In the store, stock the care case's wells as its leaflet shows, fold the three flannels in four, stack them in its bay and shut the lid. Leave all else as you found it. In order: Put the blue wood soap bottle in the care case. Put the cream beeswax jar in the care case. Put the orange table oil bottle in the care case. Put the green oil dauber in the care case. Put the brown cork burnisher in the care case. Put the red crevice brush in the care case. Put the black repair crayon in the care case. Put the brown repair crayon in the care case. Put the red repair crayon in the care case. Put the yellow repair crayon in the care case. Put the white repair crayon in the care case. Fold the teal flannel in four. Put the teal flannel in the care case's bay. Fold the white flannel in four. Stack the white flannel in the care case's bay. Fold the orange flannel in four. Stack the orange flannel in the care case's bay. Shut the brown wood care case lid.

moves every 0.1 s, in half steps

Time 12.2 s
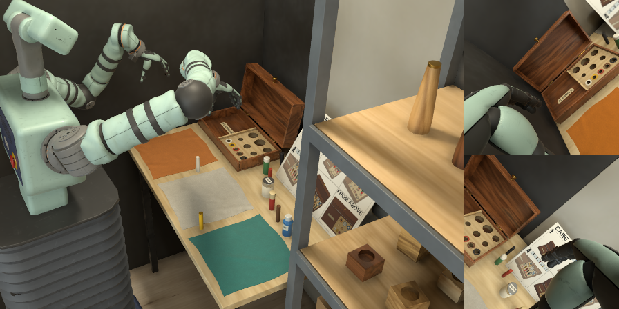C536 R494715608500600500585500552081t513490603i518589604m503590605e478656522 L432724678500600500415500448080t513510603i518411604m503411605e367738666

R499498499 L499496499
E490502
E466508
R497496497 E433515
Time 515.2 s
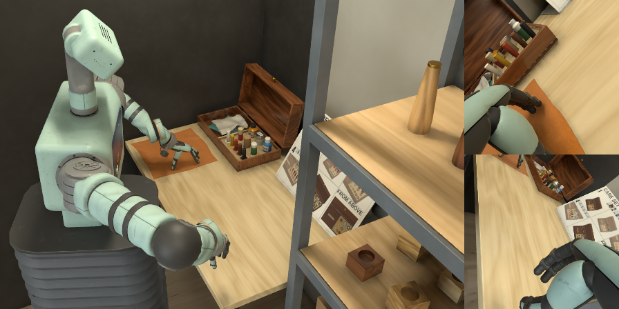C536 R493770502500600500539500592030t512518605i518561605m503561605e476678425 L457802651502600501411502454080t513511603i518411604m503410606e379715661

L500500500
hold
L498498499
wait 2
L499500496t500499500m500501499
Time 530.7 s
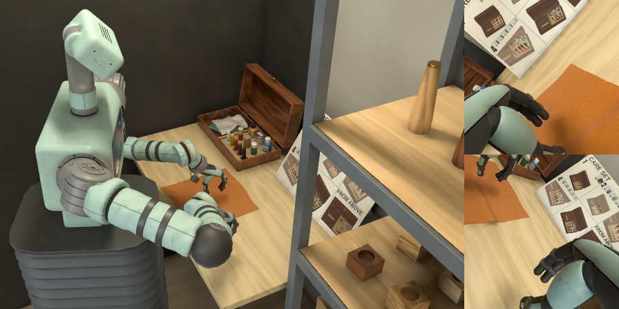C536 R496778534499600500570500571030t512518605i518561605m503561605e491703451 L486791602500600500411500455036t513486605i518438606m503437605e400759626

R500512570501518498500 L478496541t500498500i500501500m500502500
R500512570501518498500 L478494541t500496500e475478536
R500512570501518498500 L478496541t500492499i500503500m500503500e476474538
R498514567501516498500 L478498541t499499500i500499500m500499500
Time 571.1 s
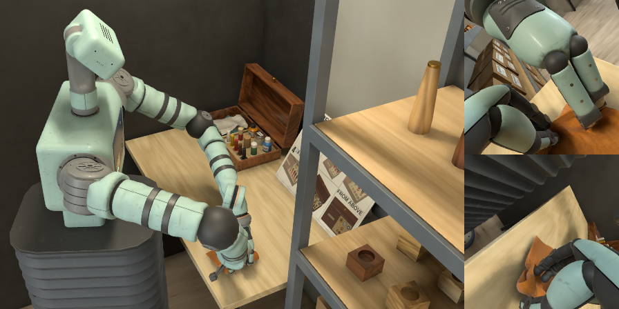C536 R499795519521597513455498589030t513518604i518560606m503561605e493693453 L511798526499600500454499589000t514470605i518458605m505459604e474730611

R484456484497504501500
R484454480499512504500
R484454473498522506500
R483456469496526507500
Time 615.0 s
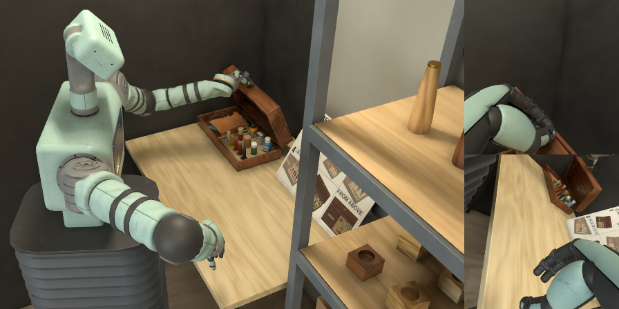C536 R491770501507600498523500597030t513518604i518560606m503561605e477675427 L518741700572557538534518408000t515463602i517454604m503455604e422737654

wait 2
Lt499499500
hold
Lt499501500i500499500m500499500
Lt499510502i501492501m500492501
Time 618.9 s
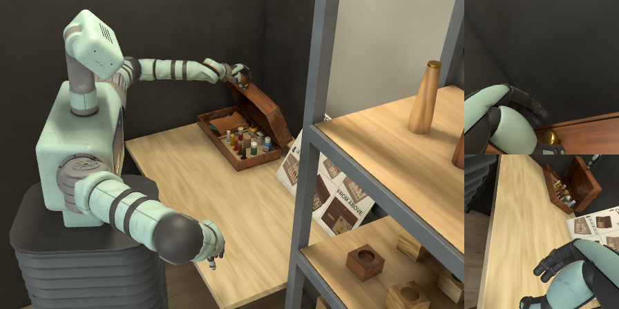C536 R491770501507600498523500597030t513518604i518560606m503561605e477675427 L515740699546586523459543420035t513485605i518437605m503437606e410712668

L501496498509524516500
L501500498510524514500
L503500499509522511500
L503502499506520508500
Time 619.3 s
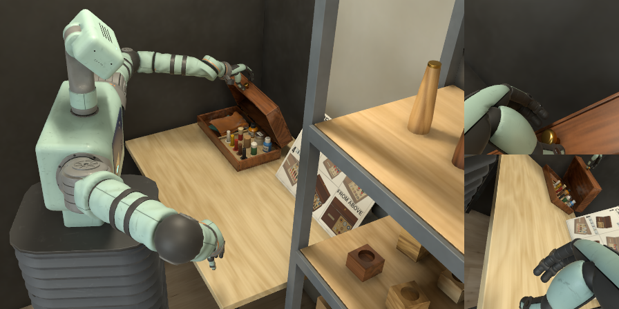C536 R491770501507600498523500597030t513518604i518560606m503561605e477675427 L516741699541589521442544432035t513485605i518437605m503437606e409705670

L501500498504514506500
L498498499503508503500
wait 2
L499496497t500498500m500502499
Lt500494500i500505500m500506499
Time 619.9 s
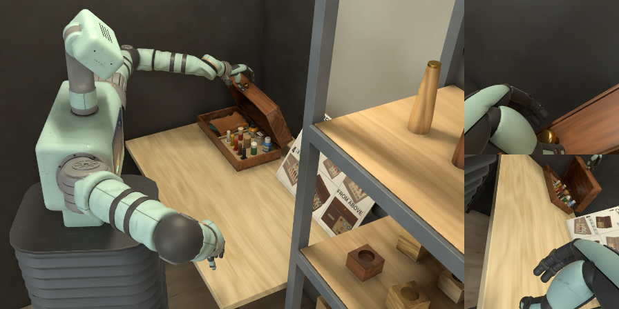C536 R491770501507600498523500597030t513518604i518560606m503561605e477675427 L516741699540589521437543436035t513485605i518437605m503437606e409702670

hold
Lt500494500m500505500
Lt500495500i500504500m500505500
Lt499500500i500504500m500505500
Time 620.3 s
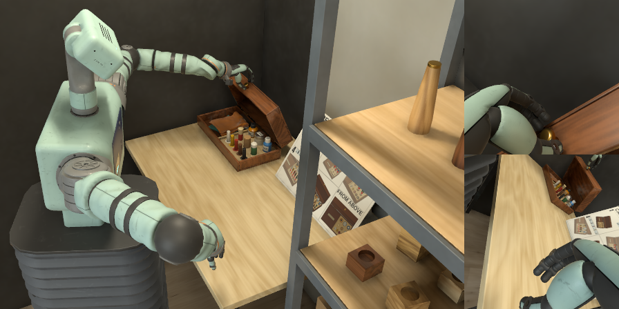C536 R491770501507600498523500597030t513518604i518560606m503561605e477675427 L516741699540589521437543436024t513479605i518442605m503444605e409702670

Li500504500m500505500
Li500505500m500505500
Li500505500m500505500
Li500505500m500505500
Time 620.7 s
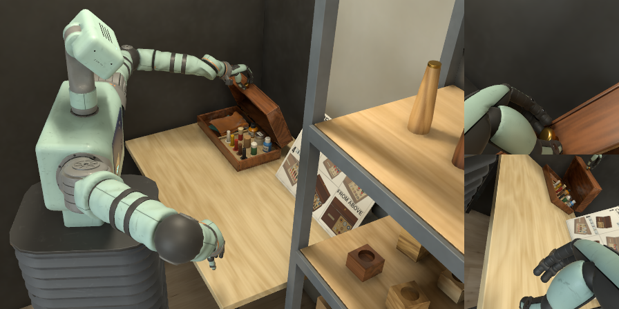C536 R491770501507600498523500597030t513518604i518560606m503561605e477675427 L516741699540589521437543436019t512480605i518447605m503449605e409702670

Li500505500m500503500
Li500505500m501499500
Li500505500
Li500505500
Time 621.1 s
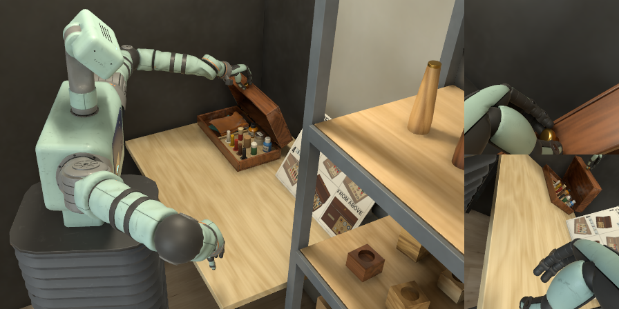C536 R491770501507600498523500597030t513518604i518560606m503561605e477675427 L516741699540589521437543436016t512481605i518453605m504450606e409702670

Li500505500
Lt501493499i500502499m500502499
Lt501490498i500503498m500503499
Lt501492498i500501498
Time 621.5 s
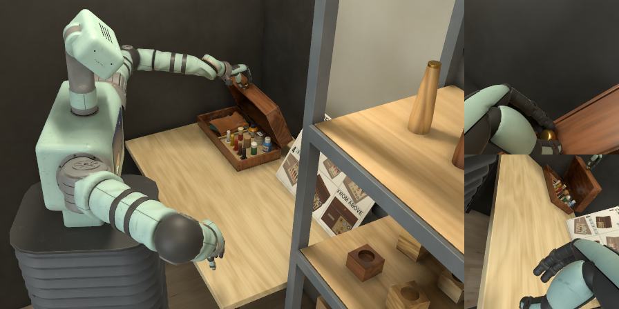C536 R491770501507600498523500597030t513518604i518560606m503561605e477675427 L516741699540589521437543436013t512479605i518455605m504451605e409702670

Lt501492498i499503498m500503499
Lt500492499i499505499m500504499
Lt500491499i499505499
Lt500491498
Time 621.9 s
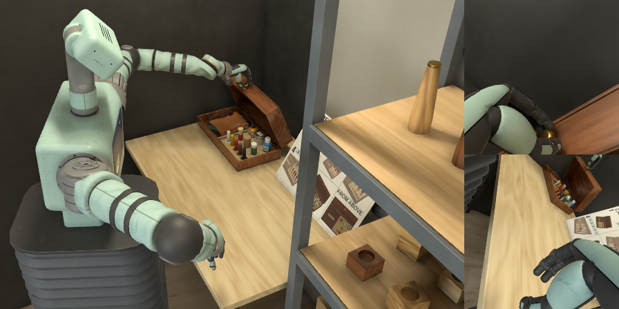C536 R491770501507600498523500597030t513518604i518560606m503561605e477675427 L516741699540589521437543436011t513477605i518456605m504451605e409702670

hold
Lm500504498
Lt499491498i500505498
Lt499490498m500505498
Lt499489497i500506497
Lt499488497m500505498
hold
Li499504499
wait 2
L494498500
L490500499501500498500
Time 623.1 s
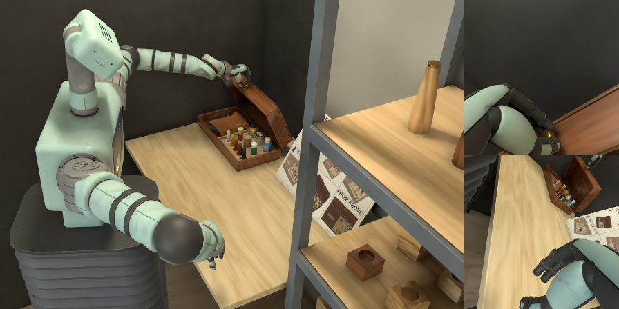C536 R491770501507600498523500597030t513518604i518560606m503561605e477675427 L515741698541589521437544436010t513477605i517457605m503451606e409702670

L485502499t499489497m501506497
L485504499503500499500
L485504499503500497500
L485504499
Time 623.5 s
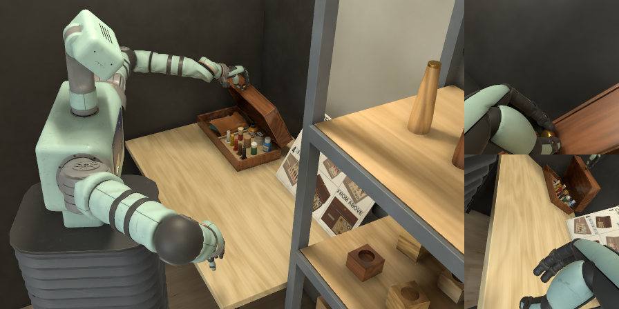C536 R491770500507600498523500597030t513518604i518560606m503561605e477675427 L513742697542588522438546436010t513477605i517457605m504451605e406704670

L487504500501500498500
L487506502501500498500
L485506499501500498500e490504499
L485506499503500497500t497489497i500503499e490504499
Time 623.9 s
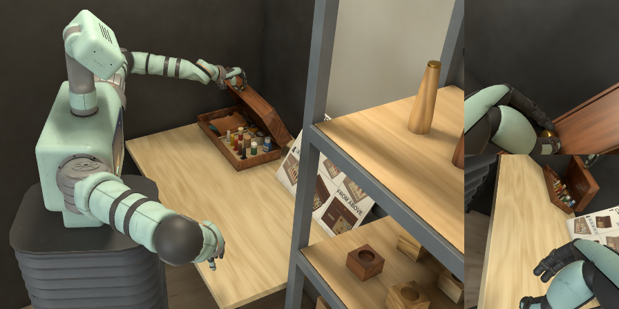C536 R491770500507600498523500597030t513518604i518560606m503561605e477675427 L511743696544587522439547437010t513477605i517457605m504451605e404705669

L487506502e488508498
L487506502501500498500e488508498
L485506499501498498500
L485506499
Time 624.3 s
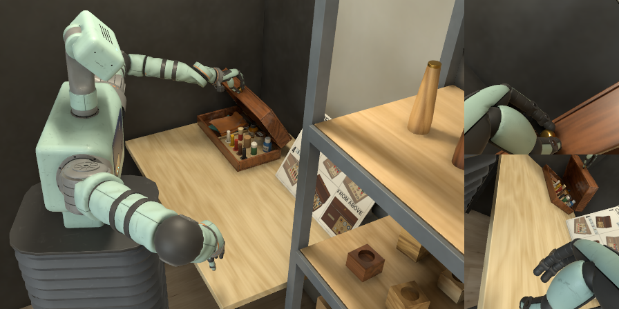C536 R491770500507600498523500597030t513518604i518560606m503561605e477675427 L509744695545586523440549437009t513477605i518457605m504451605e401706669

L487506502501500498500
L487506502501500496500
L487506502503500497500
L485506501
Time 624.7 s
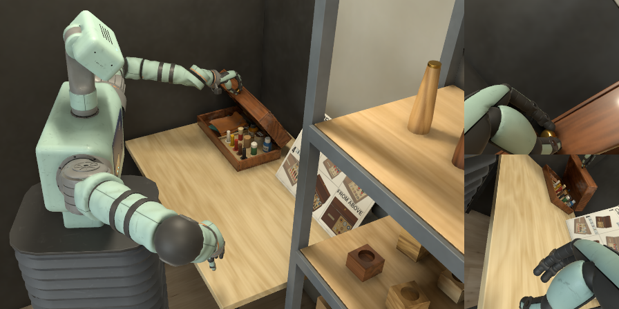C536 R491770500507600498523500597030t513518604i518560606m503561605e477675427 L507745694547585524441551438010t513477605i518457605m504452605e399709668

L487506502501500498500
L487506502
L487508502503500499500
L487508500503500497500t496488497i500502499
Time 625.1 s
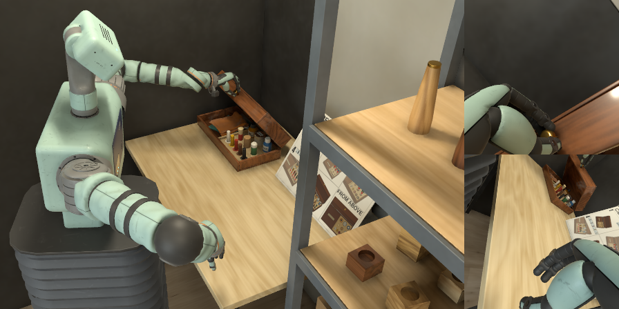C536 R491770500507600498523500597030t513518604i518560606m503561605e477675427 L505746693549584525441553439009t513477605i518457605m504452605e396711667

L487508502
L487508502501500498500
L487508502501498498500
L487508502501498498500
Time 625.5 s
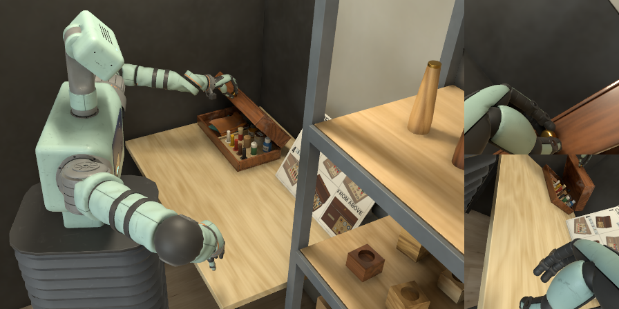C536 R491770500507600498523500597030t513518604i518560606m503561605e477675427 L503747692550582526443554439010t513477605i518458605m504452605e394714666

L489508502503500497500
L489508502
L487508502501500498500
L487508502501500498500
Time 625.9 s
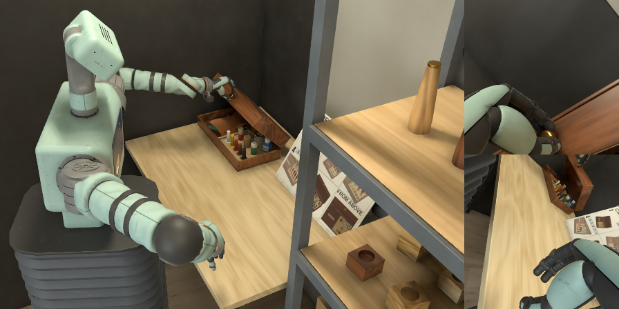C536 R491770500507600498523500597030t513518604i518560606m503561605e477675427 L501749691552581526444556439010t513477605i518458604m504452605e391717664

L489508502
L489508502501500498500
L489508502503500497500
L489508501
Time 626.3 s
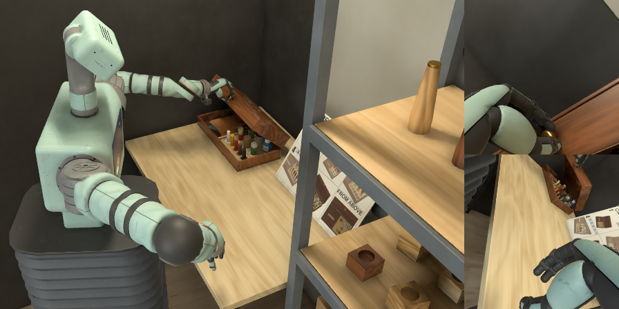C536 R491770500507600498523500597030t513518604i518560606m503561605e477675427 L500750690554580528444558440010t513477605i518458604m504452605e389719663

L489508501501498498500
L489508502501498498500
L489508502501500496500
L487510500e492506493
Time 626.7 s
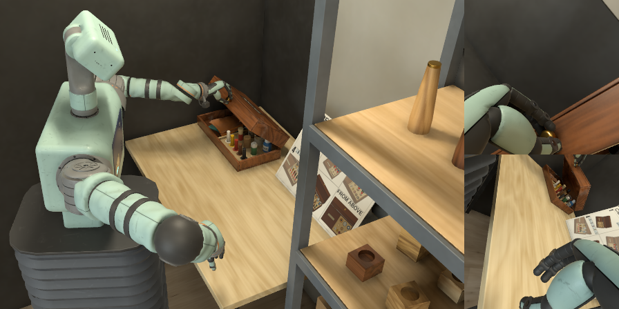C536 R491770500507600498523500597030t513518604i518560606m503561605e477675427 L498752689555578528446559440010t513477605i518458604m504452605e387723661

L489510502503500499500
L489508502503500499500
L489508502501500498500
L489508502501500498500
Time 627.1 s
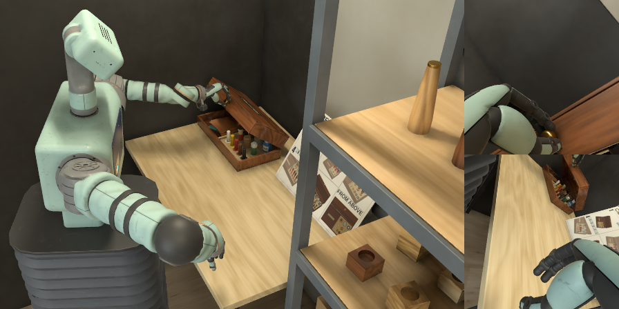C536 R491770500507600498523500597030t513518604i518560606m503561605e477675427 L496754689556577529447561441010t513477605i518457605m504452605e385724659

L489510501501500496500
L489510501
L489508502503500499500
L489508501503500499500
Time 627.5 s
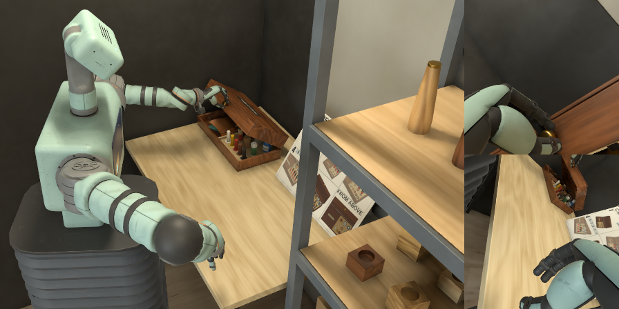C536 R491770500507600498523500597030t513518604i518560606m503561605e477675427 L495756688558576530448562442010t513477605i518457605m504452605e384727657

L489508501
L490508503501500496500
L490508503
L489506501503500497500
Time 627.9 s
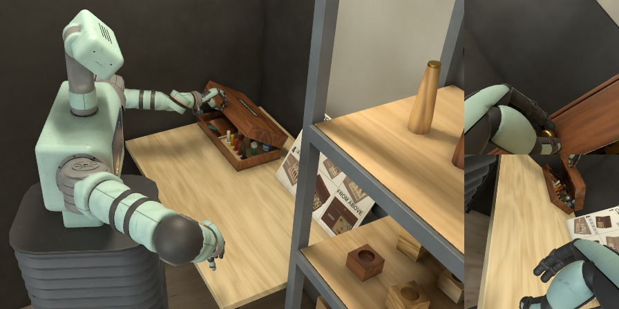C536 R491770500507600498523500597030t513518604i518560606m503561605e477675427 L493758687559575530449564442010t513477605i518457605m504452605e382730654

L489508501
L489508502
L490504503501498498500
L494500504
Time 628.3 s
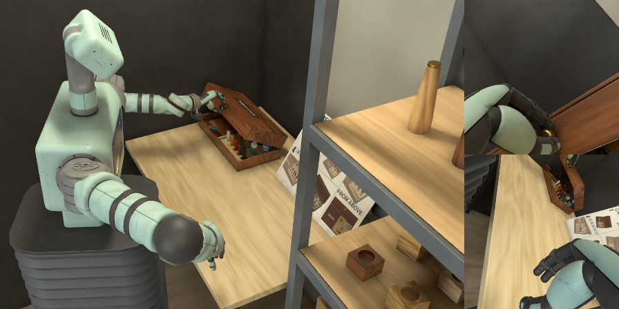C536 R491770500507600498523500597030t513518604i518560606m503561605e477675427 L492759686560574531450565443009t513477605i518457605m504452605e381732652

hold
hold
L493504502503500499500
L490508499503500497500
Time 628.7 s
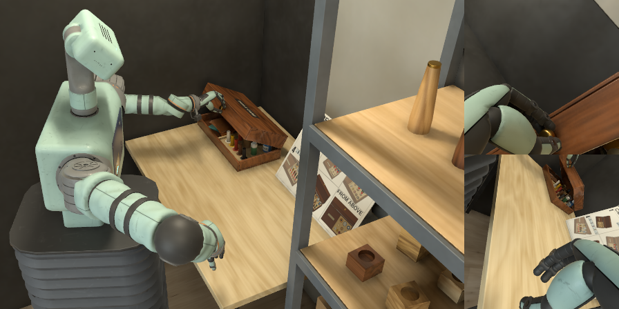C536 R491770501507600498523500597030t513518604i518560606m503561605e477675427 L492760686561573532451566443009t513476605i518457605m504452605e380733651

L488510498501500496500
L489512496501500496500
L489512496504500495500
L489510496
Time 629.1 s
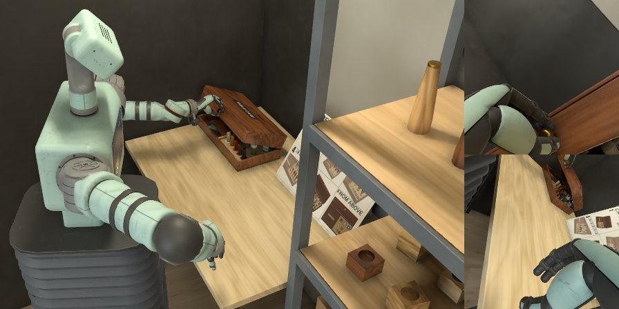C536 R491770501507600498523500597030t513518604i518560606m503561605e477675427 L490763685563571532453568444008t513476605i518458604m504452605e379738646

L489510496501500496500e493514485
L489510496501500496500t497489496i499501499m500507497e493514483
L489510496503500497500e494518479
L488510498504500495500e495518477
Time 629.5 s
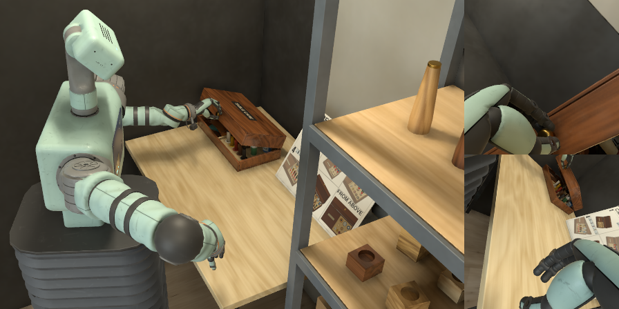C536 R491770501507600498523500597030t513518604i518560606m503561605e477675427 L488766684565569533454570445008t512475604i518457604m504452605e377741643

L486510497502500494500e496518475
L488510498501500496500
L488512498503500497500
L488512498503500497500
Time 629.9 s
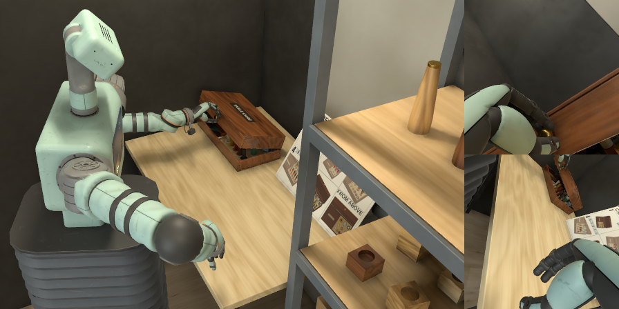C536 R491770501507600498523500597030t513518604i518560606m503561605e477675427 L487769683567566534456572447008t512475604i517457604m504452605e377746637

L488510498501498496500
L488510498501498496500
L490512499501500496500
L490510499501500496500
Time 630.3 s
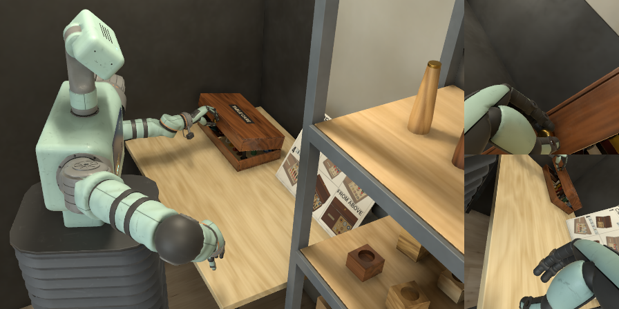C536 R491770501507600498523500597030t513518604i518560606m503561605e477675427 L485773682569564535458574447008t512475604i517457604m504452605e377750630

L492504499
L494500500
hold
hold
hold
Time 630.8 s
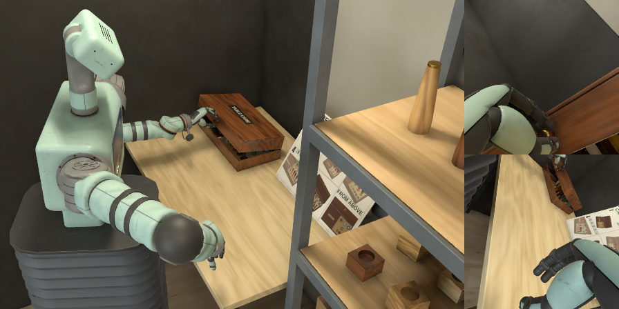C536 R491770501507600498523500597030t513518604i518560606m503561605e477675427 L485774682569563535459574447008t512475604i517457604m504452605e378752628

L494500500503500499500
L492504499503500497500
L492506499
L494506498501500496500e508516477
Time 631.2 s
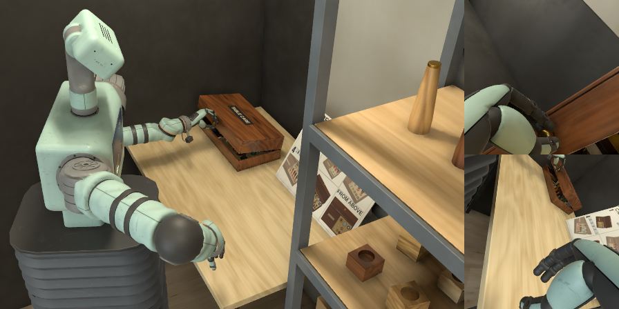C536 R491770501507600498523500597030t513518604i518560606m503561605e477675427 L485775682570562536460575448008t512475604i517457604m504452605e379755623

L492506497e509516473
L492506497501500498500e510516472
L494506498e510512476
L492508497501498496500e504506489
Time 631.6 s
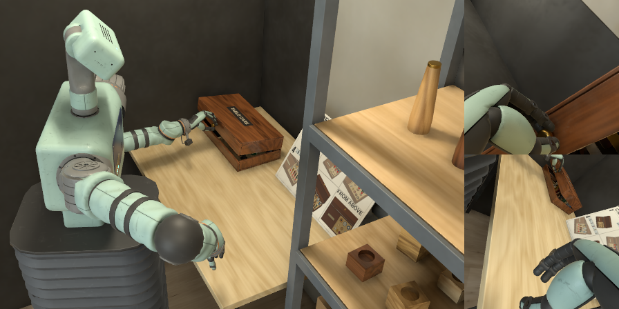C536 R491770501507600498523500597030t513518604i518560606m503561605e477675427 L484777682571561536461576448008t512475604i517457604m504452605e381758618

L492508497e497496503
L494508498503500499500e494492513
L494506498503502497500e492490516
L494508498e492492516
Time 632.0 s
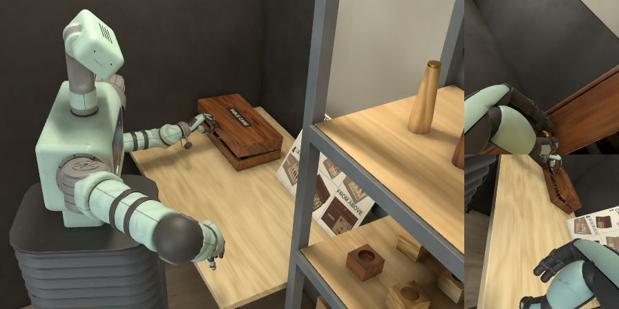C536 R491770501507600498523500597030t513518604i518560606m503561605e477675427 L483780681572558537463578450008t512475604i517457604m504452605e380757620

L494506498501500498500t499491498e495492515
L494506498501500498500t499492498i500501500m500506497e496494511
L494506498501500498500t499491498
L496504499501500498500t499492498
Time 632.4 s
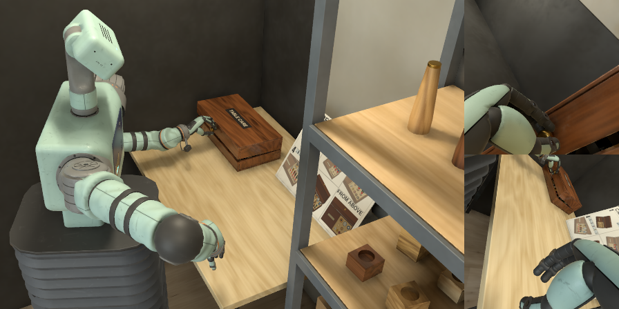C536 R491770501507600498523500597030t513518604i518560606m503561605e477675427 L483782681573557538464579450008t512476604i517457604m504452605e379755623

L496502499t499490497
L496502499t499491498
L496502499501500498500t500492498
L496502499t500491497
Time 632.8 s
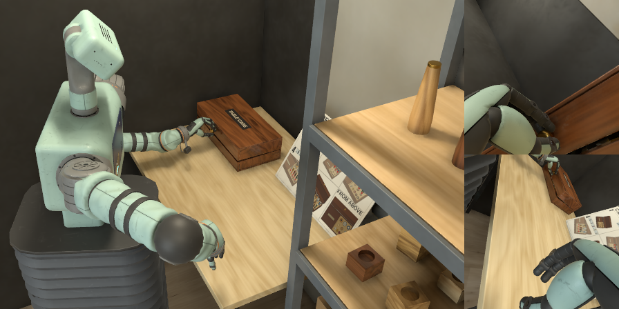C536 R491770501507600498523500597030t513518604i518560606m503561605e477675427 L483783681574556538465579450008t512476604i517458604m504452605e379755624

L496502499t500492498m500505498
L496502499
L496502499501500498500
L496502499
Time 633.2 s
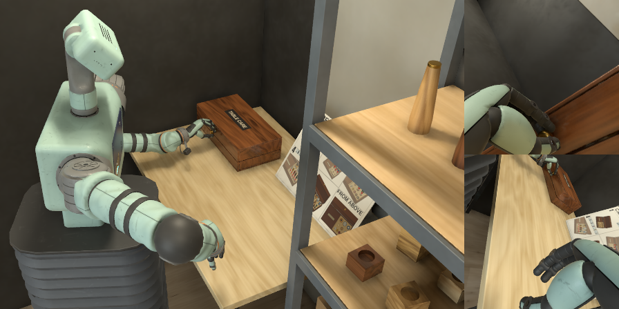C536 R491770501507600498523500597030t513518604i518560606m503561605e477675427 L483784681574555538466580451008t512476604i517458604m504452605e379754625

hold
L498500499
L498502499
L497504501501500498500t499492498m500506497
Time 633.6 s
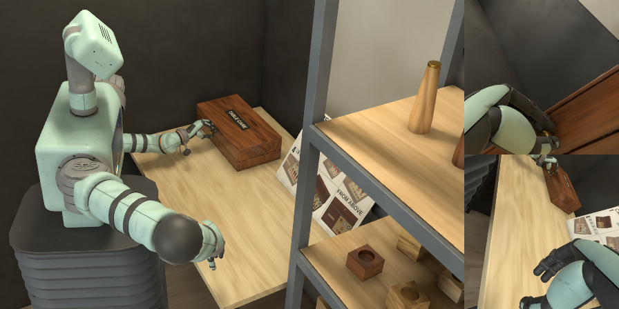C536 R491770501507600498523500597030t513518604i518560606m503561605e477675427 L482785681575555538466580451008t512475604i517457604m504451605e379754625

L497506501t499492497
Lt499491497i500502499
L499498502500500500500
Lt498493498
Lm501510496
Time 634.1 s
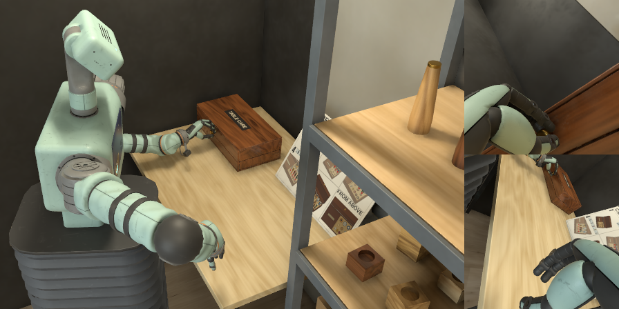C536 R491770501507600498523500597030t513518604i518560606m503561605e477675427 L483785680575554539467581452006t513473604i518458604m503450605e380754625

L497498501m501508497
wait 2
Rt500497500i500503500m500502500 L497498501499500502500t498494498i500501500m500507497
Rt500492500i500509500m500508500 Lt499498499m500502499
Rt500486500i500514500m500513500 Lt500501500i500499500m500499500
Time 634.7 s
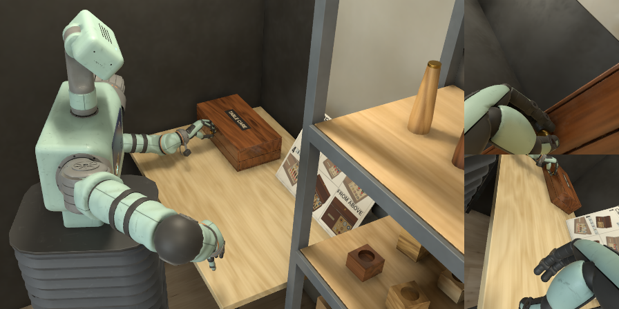C536 R491770501507600498523500597035t513516604i518563606m503563605e477675427 L482785680575554539466581452007t513474604i518458604m504450605e380754625

Rt500483500i500517500m500517500 Lt500501500
Rt500481500i500518500m500518500 Lt500502500i500498500m500498500
Rt500483499i500514499m500517500 Lt500503500i500497500m500497500
Ri500510498 Lt500506500i500491500m500494500
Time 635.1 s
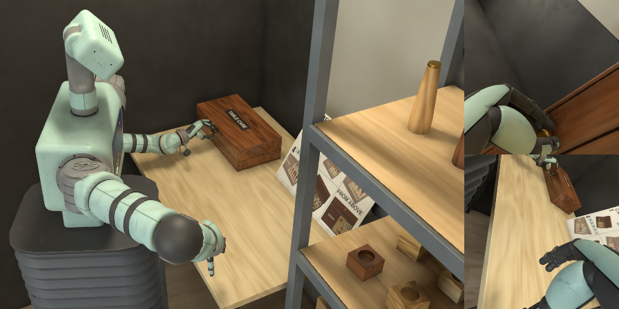C536 R491770501507600498523500597078t513494605i518585605m503584606e477675427 L482785681574554539466581451012t513476604i518455604m504448605e379754625

Lt500511500i500480500m500489500
Lt500515500i500476500m500486500
Lt500518501i500477501m500478500
Lt500519500i500472500m500473499
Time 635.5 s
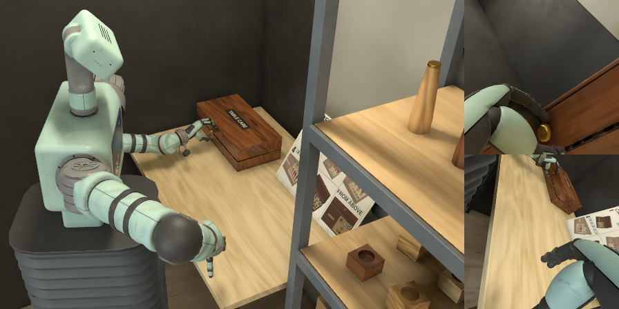C536 R491770501507600498523500597081t513490603i518587605m503590605e477675427 L482785680574554539466581452040t513490604i518439604m504436605e379754625

Lt500519499i500466497m500468497
Lt500515498i499466494m500469495
Li499473492m500475494
Lm500494500
